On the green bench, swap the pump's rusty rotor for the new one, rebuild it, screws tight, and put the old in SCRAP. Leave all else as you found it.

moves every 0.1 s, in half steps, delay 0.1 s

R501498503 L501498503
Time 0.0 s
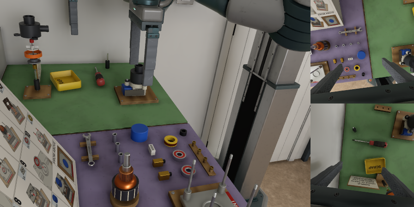C529 R429575522500600500529500404128e509538520 L498572420500600500471500596128e567517372

B500503500
B502510500
B504521500
B506532500
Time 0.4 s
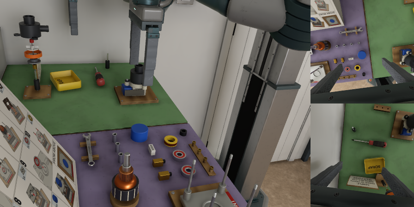C529 R430575521500600500529500404128e510538519 L499572418500600500471500596128e567517370

R503498493 B507542500
B509550500
B510557500
B511561500
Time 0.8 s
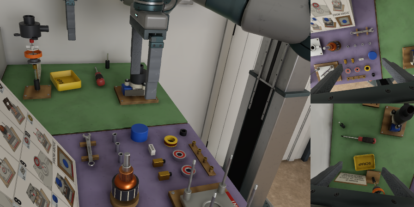C529 R432575502500600500529500404128e511538503 L501572400500600500471500596128e569517354

B511564500
B511566500
B511566500
B511563500
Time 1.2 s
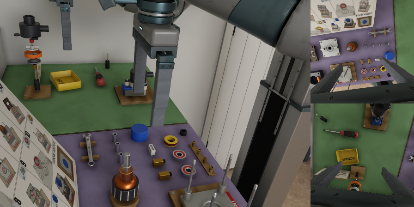C529 R435575476500600500529500404128e515538477 L504572373500600500471500596128e572517328

B511558500
B510552500
B508545500
B506536500
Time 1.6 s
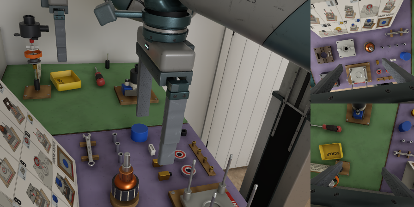C529 R438575452500600500529500404128e518538452 L507572349500600501471499596128e575517304

B504526500
B503515500
hold
hold
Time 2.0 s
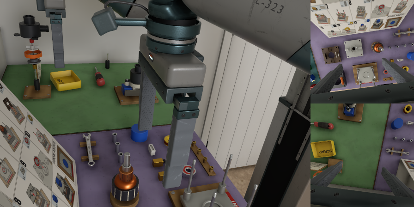C529 R439575442500600500529500404128e519538441 L508572339500600501471499596128e576517292

hold
hold
hold
hold
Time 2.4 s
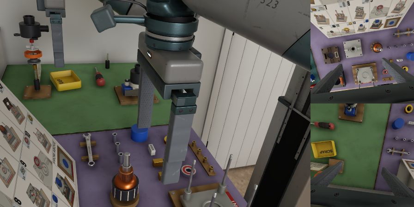C529 R439575443500600500529500404128e519538441 L508572341500600500471500596128e576517292

hold
hold
hold
hold
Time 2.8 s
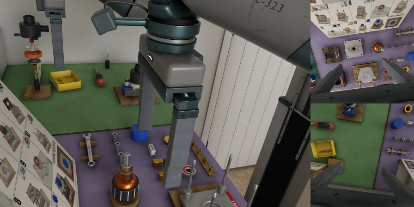C529 R439575442500600500529500404128e519538440 L508572340500600500471500596128e577517292

R499498502499498502500
R494496498496492505500 L502498501
R484492496490484509500e491504516
R473486493485472515500e488510530
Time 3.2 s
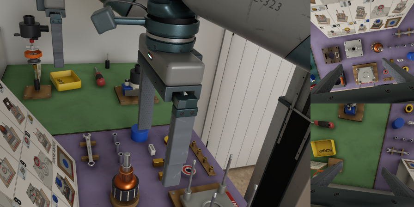C529 R438575442499600499531500405128e519538440 L508572340500600500471500596128e577517292

R460480492478462521500e483514541
R452472486476450527500e482518549
R449462481473442532500e481520555
R450452475473436539500e482522559
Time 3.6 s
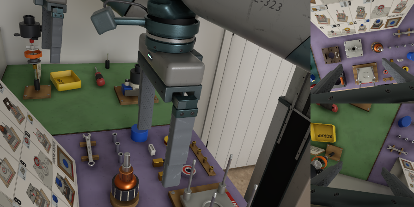C529 R432572441489599487550495414128e518540445 L508572340500600500471500596128e577517292

R458446471474434541500e484522563
R467442471476434542500e487522562
R477442471479436541500e489520558
R486446472482444538500e489516552
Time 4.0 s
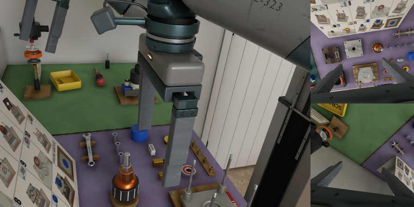C529 R425564436476592469578499437128e516544455 L508572340500600500471500596128e577517292

R492454477485454531500e490514544
R498466484488466523500e493510532
R500478489492478514500e494504519
R502488496
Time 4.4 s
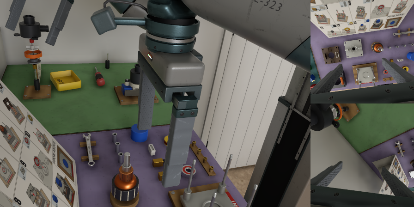C529 R423558432471585456590509458128e515547462 L508572340500600500471500596128e577517292

hold
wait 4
R503496503
R505496504
hold
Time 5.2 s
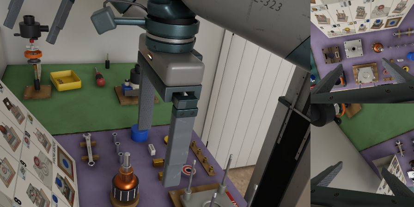C529 R423557432471584454591510461128e514547463 L508572340500600500471500596128e577517292

hold
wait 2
R501496503
R497492503500498504500
R489482506502494510500
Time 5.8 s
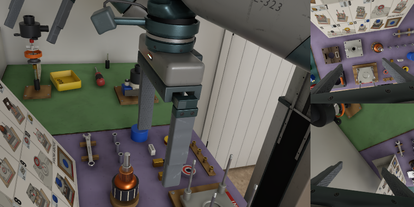C529 R424556432471584454591510461128e515547463 L508572340500600500471500596128e577517292

R479470509504488517500e482492527
R468454510506480526500e473490543
R460442513508474534500e466486560
R455430514511468541500e462482571
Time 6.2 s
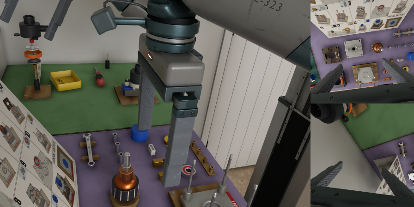C529 R421553432467582454592518466128e513546466 L508572340500600500471500596128e577517292

R453422515513462547500e457478582
R455416514516456550500e455472592
R460414512520450552500e455468603
R468416510521448552500e455462611
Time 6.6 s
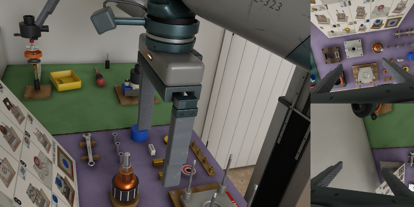C529 R413542434457577453590541486128e507544478 L508572340500600500471500596128e577517292

R476424510523444553500e459458619
R486434512524444551500e463454623
R496446514526442548500e469448626
R504460517525444543500e476446624
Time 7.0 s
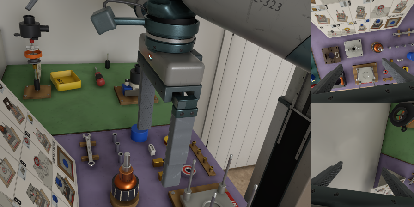C529 R409530435451571449575564517128e501538496 L508572340500600500471500596128e577517292

R510474522524446536500e481442622
R517488527524448532500e489442619
R522498531521452526500e494442612
R524504536519458523500e500444604
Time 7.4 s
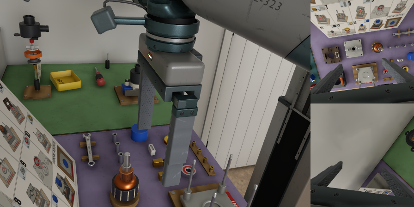C529 R409525438451568445550573546128e498529516 L508572340500600500471500596128e577517292

R525510539516464518500e504450593
R525512539514468512500e507454581
R522514535511474509500e506458568
R519514532508478506500e507466555
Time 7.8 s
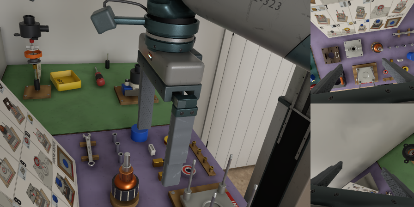C529 R413526444456569442530572562128e498521532 L508572340500600500471500596128e577517292

R515512526507484505500e506472542
R511506520
hold
R507500505
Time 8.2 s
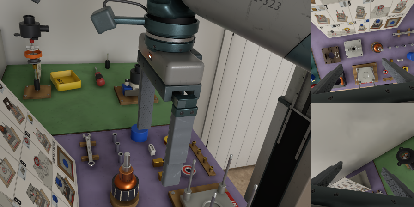C529 R415528448459570441522570568128e500516540 L508572340500600500471500596128e577517292

R504500502500498500500
hold
hold
hold
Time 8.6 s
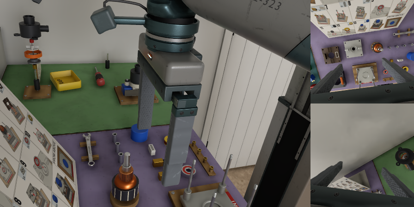C529 R415529449460570441521570568128e500516541 L508572340500600500471500596128e577517292

hold
hold
R504496500
R505496498
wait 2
R503498499
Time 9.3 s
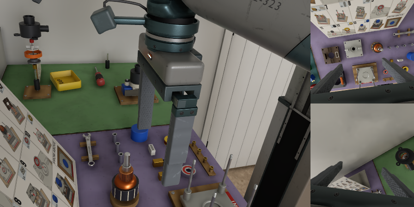C529 R415529448460570441521570568128e500516541 L508572340500600500471500596128e577517292

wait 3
L499496508
L490494524502502501500e479496509
L479488550506506502500e461492516
L466482575508508501500e442484525
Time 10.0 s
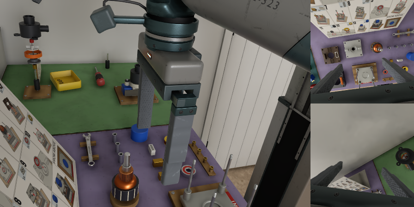C529 R415529448460570441521570568128e500516541 L507572341500600500471500596128e576517292

L457472603510512502500e423476535
L449464626512514503500e405466547
L448456645512516503500e390452556
L449450659510518502500e382440565
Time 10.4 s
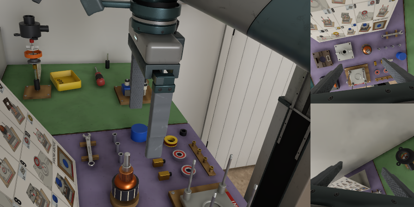C529 R415529448460570441521570569128e500516541 L501569355499600505476495597128e566514297

L455446665508518501500e378426573
L463442667506518500500e379414582
L471442661503518499500e382402589
L480444650500516500500e391394595
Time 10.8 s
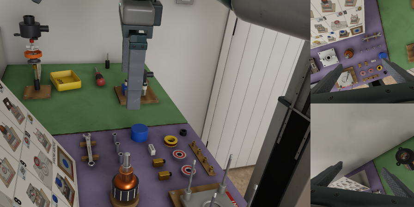C529 R415529448460570441521570568128e500516541 L494561380499600510486490598128e547504308

L490448637496514500500e403390596
L496454618494512500500e419390596
L501460600491508501500e430394594
L503468581489506500500e444406587
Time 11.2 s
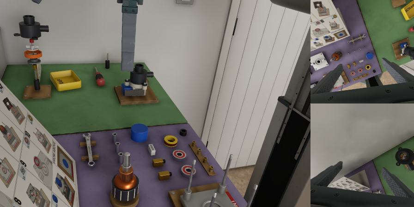C529 R415529449460570441521570568128e500516541 L491553403501600508494492599128e531487323

L503474564489504500500e458418575
L504480547491502501500e469432563
L504486532493502501500e479450545
L506492518e488470530
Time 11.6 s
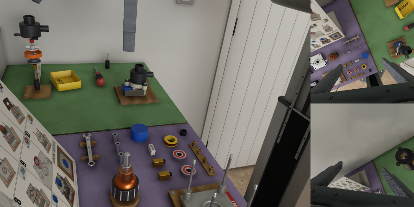C529 R415528449460570441521570568128e500516541 L491549415501600502497498600128e524472335

hold
L504496502
hold
hold
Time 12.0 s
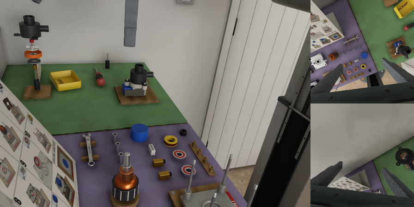C529 R415529449460570441521570568128e500516541 L491548417500600500497500600128e522468339

hold
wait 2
L508496497
hold
hold
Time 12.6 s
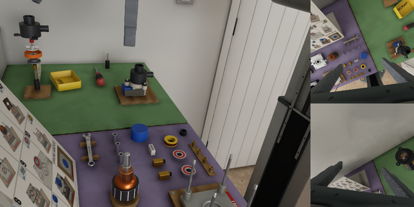C529 R415529449460570441521570568128e500516541 L491548417500600500497500600128e522468339

hold
hold
Re496502494 Le499504502
R503506499e496512494 L503508499e499512502
R503522499e496526494 L503524499e499528502
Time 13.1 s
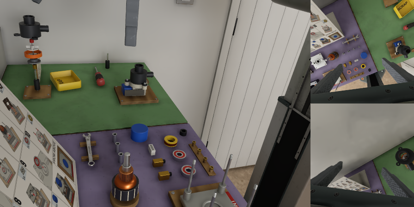C529 R415529449460570441521570568128e500516541 L492548417500600500497500600128e522468338

R503542497e498544495 L503544499e499546502
R503560497e500556496 L503560499e499562502
R503566497e500562496 L503566499e499566502
R503564499e500562496 L503564499e499566502
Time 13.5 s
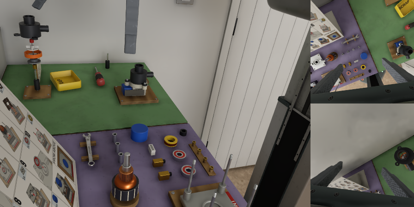C529 R415534448460570441521570568128e500521541 L492553417500600500497500600128e522473339

R504556500e498560495 L503558499e499562502
R504550500e498556495 L503552497e499558502
R504538500e494550493 L505540498e499550502
Re494534493 Le500534500
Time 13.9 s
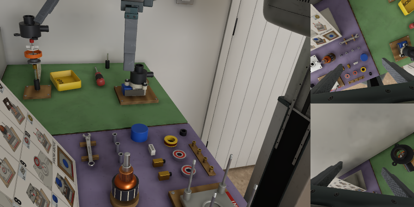C529 R415544449460570441521570568128e501530541 L491563417500600500497500600128e522483339

hold
R503500497 L503500499
hold
hold
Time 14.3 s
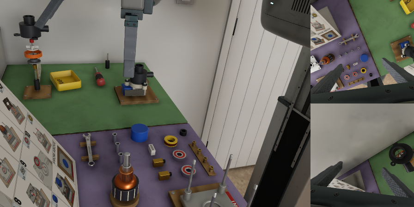C529 R415547449460570441521570568128e500534541 L492566417500600500497500600128e522486338

hold
R504500500500502500460
R511504505499508493460
R520510509494518482460
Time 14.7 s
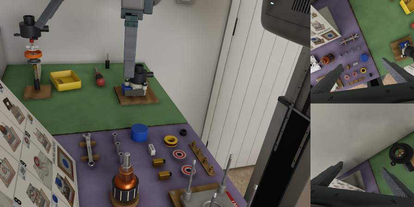C529 R415547448460570441521570568110e500535541 L492566417500600500497500600128e522487339

R532520518491532470466
R543530522487544460500
R552538531483552452500
R555542534483558447500
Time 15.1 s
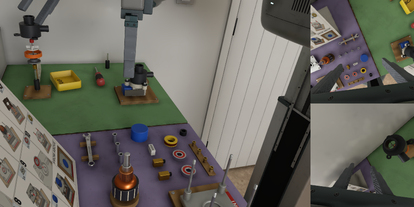C529 R419550451461572443538569561054e502536542 L492566417500600500497500600128e522487339

R556542537484562446500
R554544536484564446500
R554544538486566446500
R551542539486568446500
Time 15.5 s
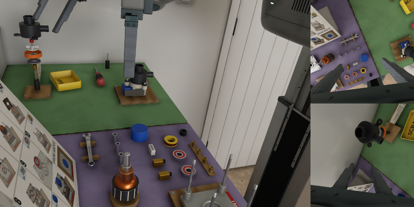C529 R427557456465578448573558537054e506539546 L492566417500600500497500600128e522487339

R548544542488568447500
R548542542487570449500
R545544543488570452500
R545544543490572452500
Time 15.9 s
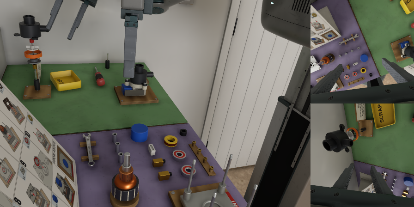C529 R434564463469583453594535502054e510543549 L492566417500600500497500600128e522487339

R542542546491572453500
R539542547491574453500
R536542548493574456500
R535542547494574458500
